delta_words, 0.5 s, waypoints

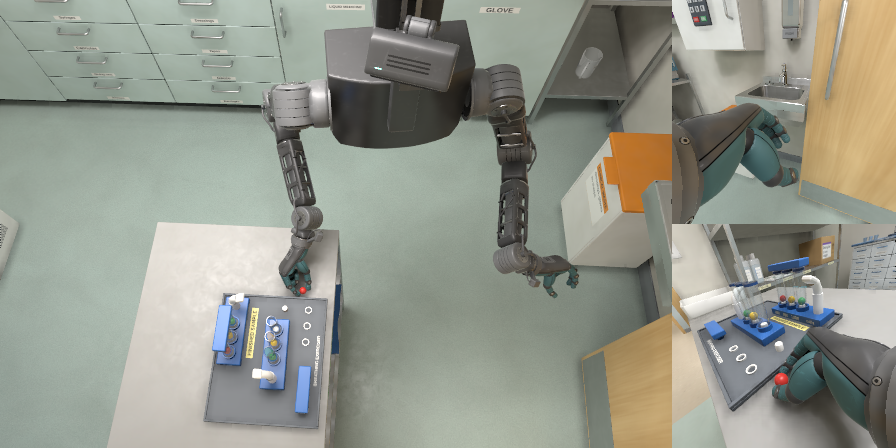R -157 1554 503, 33 72 -61, -88 0 -47, 10, tips 15 29 125, 15 63 126, 6 44 74, -10 40 66. L 594 1476 472, 40 81 -43, -85 16 -50, 41, tips 15 -19 124, 24 -75 125, 6 -75 125, -10 -40 66. Camera 1570, -3 91 42, 100 3 0

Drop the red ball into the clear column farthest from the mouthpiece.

R left 1 up 14 near 1 tipaway 0 close 10t501513496i502487495m500500496r500500496 L right 0 close 1t500500500i500499500m500500500r500500500
